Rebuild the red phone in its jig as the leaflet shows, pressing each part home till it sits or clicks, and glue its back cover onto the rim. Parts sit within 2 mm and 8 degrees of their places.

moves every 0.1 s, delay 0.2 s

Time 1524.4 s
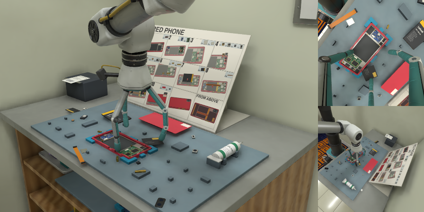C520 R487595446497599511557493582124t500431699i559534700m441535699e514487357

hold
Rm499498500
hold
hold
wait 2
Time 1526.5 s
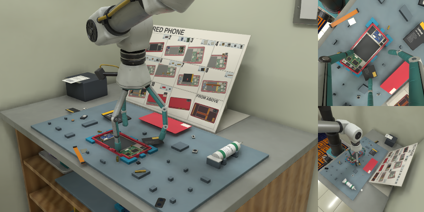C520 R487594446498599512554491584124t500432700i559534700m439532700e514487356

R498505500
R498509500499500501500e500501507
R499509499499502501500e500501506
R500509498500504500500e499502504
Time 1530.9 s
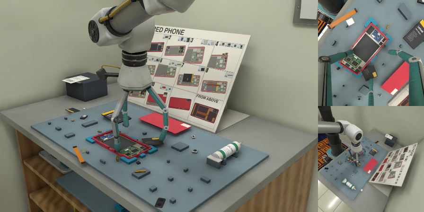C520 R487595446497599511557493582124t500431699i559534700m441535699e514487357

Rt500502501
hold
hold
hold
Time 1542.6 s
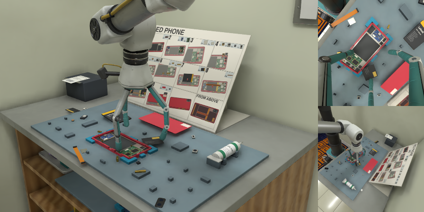C520 R487595446496599510555494583125t500431700i559534700m440535699e514486358

hold
R498503500
R499508500500500500500
R499510500499501500500
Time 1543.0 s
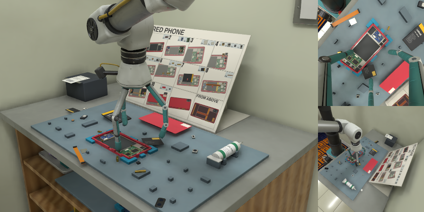C520 R487594446498599512553491584124t500431700i559534700m440534699e514486356

R500509499499503500500
R501507498500504500500
Rt500501500
R501505497501502499500
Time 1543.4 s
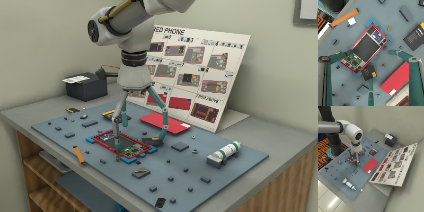C520 R487595446497599511555492583124t500431699i559534700m440534699e514487357

hold
hold
Rt500501501
Rm499499500
hold
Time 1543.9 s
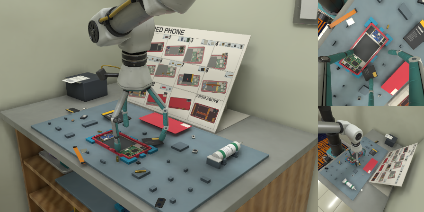C520 R487596446497599511557493582124t500431699i559534700m441535699e514487357

hold
Rm499498501
hold
hold
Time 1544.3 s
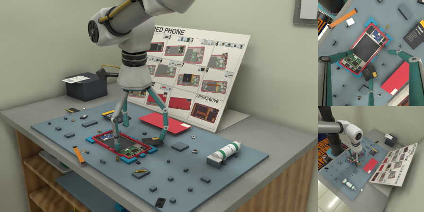C520 R487595446497599511557493582124t500431699i559534700m441535699e514487357

hold
Rm499498500
Rt500502501
hold
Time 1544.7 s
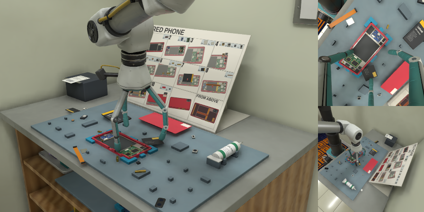C520 R487595446498599511557492582124t500431699i559534700m441535700e514487357

hold
hold
Rt500503500
hold
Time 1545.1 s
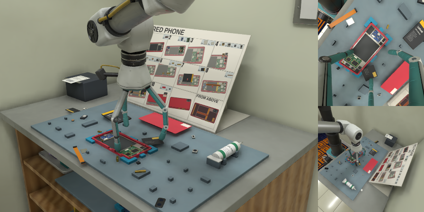C520 R487595446498599511557492582124t500431700i559534700m441535699e514487357

hold
hold
R500501498500498500500
R499496499501496500500m498497501
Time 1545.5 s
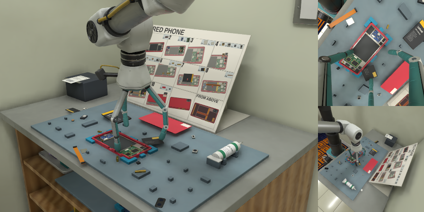C520 R487595446498599511557492582124t500431699i559534700m441535699e514487357

R498495499501496500500t500503500
Rm500499500
Rm501502500
R498500500t500499500m502502500
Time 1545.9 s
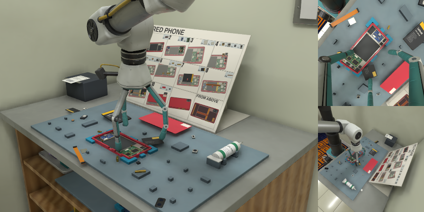C520 R487594446498599512554491584123t500433700i559534700m439532700e514487356

R498505500t500498500
R499509500
R499510499499502501500e499502506
R500509498499504500500e500500504
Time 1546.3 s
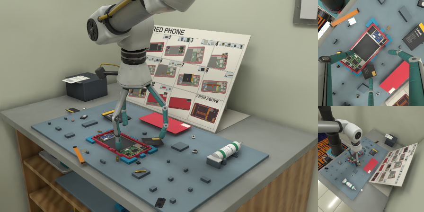C520 R487594446498599512554491584123t500432699i559534700m441534700e514487356

R500508498500504500500
Rt500499501
R499507498
Rt500498501
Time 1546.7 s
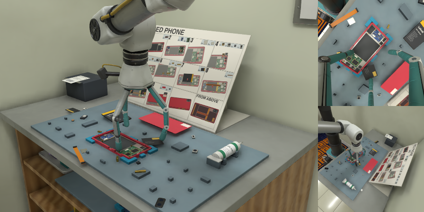C520 R487595446496599510556494583123t500433699i559534700m441534700e514486358

hold
hold
hold
hold
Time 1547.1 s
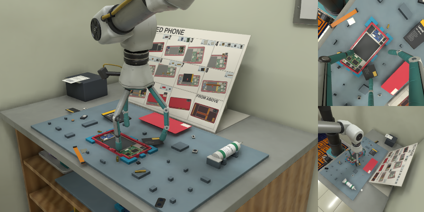C520 R487595446496599509556494582123t500432699i559534700m441534700e514486358

Rt500497501
hold
hold
hold
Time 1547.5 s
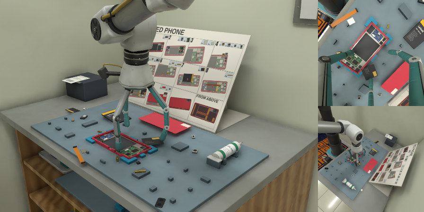C520 R487595446496599510556494582123t500432700i559534700m441534700e514486358

hold
Rm500500499
Rt500497500
hold
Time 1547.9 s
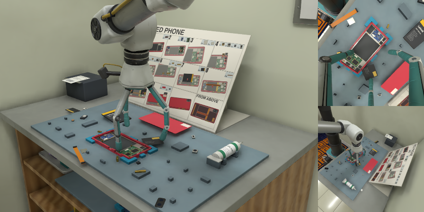C520 R487595446496599509556494582123t500432700i559534700m441534700e514486358

hold
Rm500500501
hold
R497506498
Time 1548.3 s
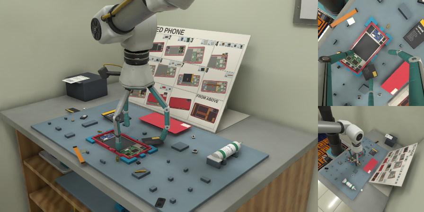C520 R487595446496599510556494582124t500432700i559534700m441534699e514486358

R496502498503498498500
R495497499503496497500
R496496499
R497497499502498498500
Rt500501500
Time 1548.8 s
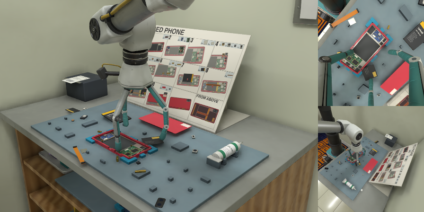C520 R487595446497599510554493584125t500430700i559534700m440535700e514486357

R498500500t500502500
R499505500
R499509500
R500509499500502501500
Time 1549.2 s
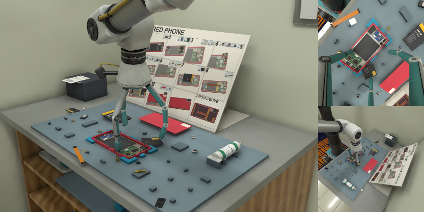C520 R487594446498599512553491584125t500431700i559534700m440534700e515486356

R500507499500504501500t500501500
R501507498500504500500t500501500
hold
hold
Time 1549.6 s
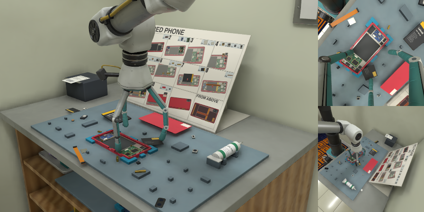C520 R487595446496599511555493583124t500431699i559534700m440534700e514486357

hold
Rt500501501
hold
Rt500502501
